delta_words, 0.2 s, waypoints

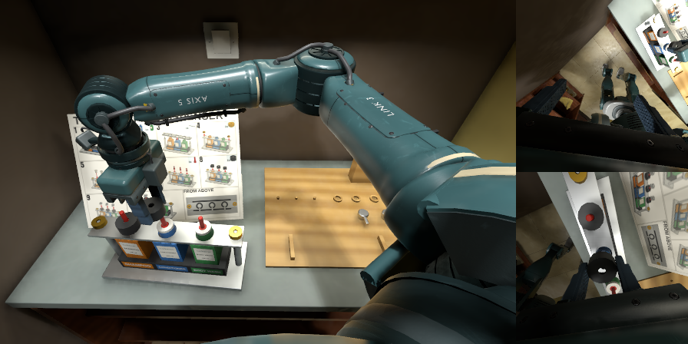R -200 352 297, -1 100 0, 14 0 99, 42. L -381 8 17, 0 100 0, 82 0 58, 110. Base. Head -35 41. Camera 551, 0 66 75, 100 0 0

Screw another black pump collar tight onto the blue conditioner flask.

R right 4 down 4 tipaway 0 close 9 L right 0 B500500500 E501500
